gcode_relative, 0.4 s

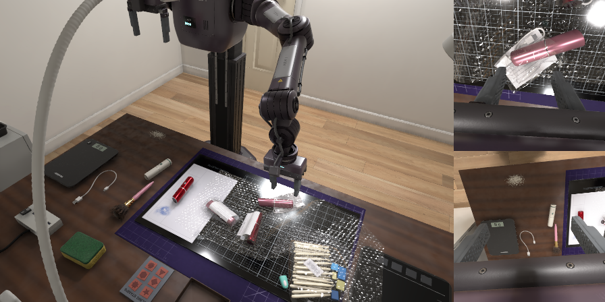R 442 40 417, 0 0 -100, 0 100 0, 110. L 525 567 78, -6 13 -99, -3 -99 -13, 61. Camera 1142 709 716, -68 -38 -63, -50 87 1

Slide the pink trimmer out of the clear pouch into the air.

T2 G91 G1 X-4.0 Y6.7 Z-2.6 A-1.4 B-1.5 C6.6 S60.7
